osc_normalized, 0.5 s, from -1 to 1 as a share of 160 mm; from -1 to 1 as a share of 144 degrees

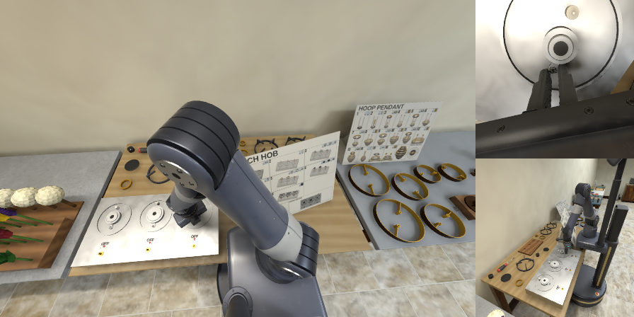R 218 309 79, 0 0 -100, 54 -84 0, 12. Base. Camera 13 149 778, 59 -5 -81, -9 -100 0

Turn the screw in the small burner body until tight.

[-0.008, 0.024, -0.003, 0.000, -0.001, -0.254, 0.85, 0.000, 0.000, 0.000]
